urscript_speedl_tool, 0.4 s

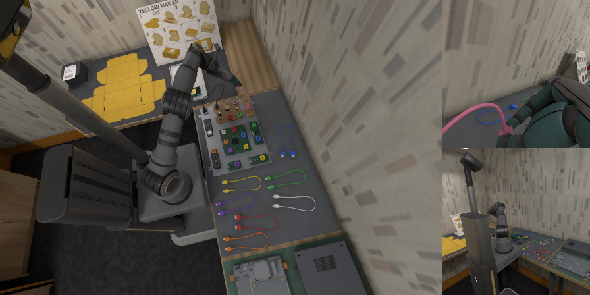R -11 704 607, 56 82 9, 51 -25 -82, 3, tips 12 29 105, 13 51 106, 6 37 55. Base. Camera 903, -11 91 39, 99 12 0

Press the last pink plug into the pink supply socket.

speedl(in_tool([-0.098, -0.076, 0.106, -0.06, 0.35, 0.58]), a=5)
rq_move(255)
set_thumb([0.000, 0.000, 0.000])
set_index([0.000, 0.000, 0.000])
set_middle([0.000, 0.000, 0.000])
set_base([0.000, 0.000, 0.000])
